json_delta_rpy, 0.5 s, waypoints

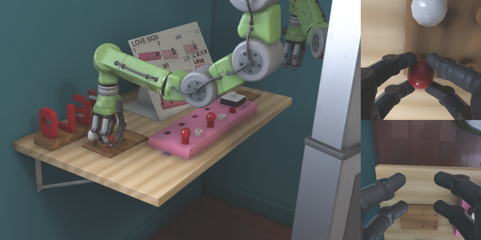R 405 -407 175, 0 0 -100, -35 94 0, 30, tips 18 -23 146, 18 23 147, -18 23 146, -18 -23 147. L 480 347 48, 0 0 -100, 30 -95 0, 9, tips 18 13 147, 18 -13 147, -18 -14 146, -18 12 147. Base. Camera -723 1114 732, 69 -60 -40, -64 -76 4

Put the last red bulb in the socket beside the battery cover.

{"right": {"position": {"x": -0.1, "y": -0.1, "z": 0.0}, "rotation": {"roll": 0.1, "pitch": 0.0, "yaw": 0.0}, "index": {"index_x": 0.0, "index_y": -0.3, "index_z": 0.0}, "middle": {"middle_x": 0.0, "middle_y": 0.9, "middle_z": 0.2}, "ring": {"ring_x": 0.0, "ring_y": -0.4, "ring_z": -0.3}}, "left": {"position": {"x": -0.4, "y": -7.9, "z": 17.8}, "rotation": {"roll": 0.0, "pitch": 0.1, "yaw": 3.7}, "grip": 0.00, "thumb": {"thumb_x": 0.0, "thumb_y": -7.6, "thumb_z": -2.9}, "index": {"index_x": 0.0, "index_y": 8.9, "index_z": -3.8}, "middle": {"middle_x": 0.0, "middle_y": 10.6, "middle_z": -3.9}, "ring": {"ring_x": 0.0, "ring_y": -8.8, "ring_z": -3.8}}, "base": {"forward": -0.1, "left": 0.1, "turn_left": 0.0}}
